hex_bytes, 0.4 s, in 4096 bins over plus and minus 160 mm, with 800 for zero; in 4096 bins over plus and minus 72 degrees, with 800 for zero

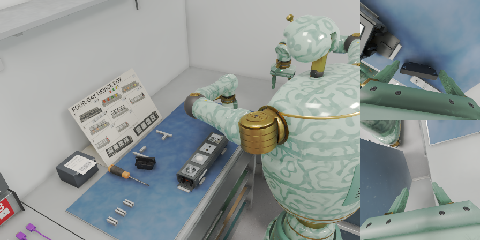R 452 786 1385, 1 100 0, -85 0 53, 61. L 162 857 1212, 1 100 -1, 10 1 99, 102. Base. Camera 904, -4 56 83, 100 8 0

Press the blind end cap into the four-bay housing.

8008008008008008007238077FF7FD800800800519800800800
